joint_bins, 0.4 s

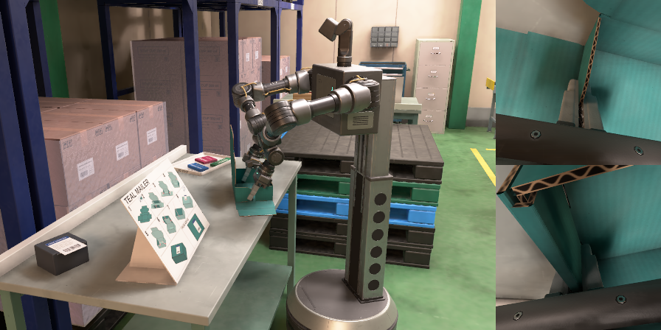R joints 82 11 -118 110 -73 -41 19, 478 -121 878, 41 -6 -91, 14 99 0, 9. L joints 84 15 -124 110 -54 -46 -8, 504 119 876, 49 -6 -87, -13 -99 0, 3. Torso joints 827. Base. Camera 914 1908 1589, -21 -93 -30, -97 22 -1

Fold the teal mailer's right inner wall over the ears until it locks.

123 129 126 122 134 124 120 17 128 127 128 127 128 128 127 41 128 128 128 128
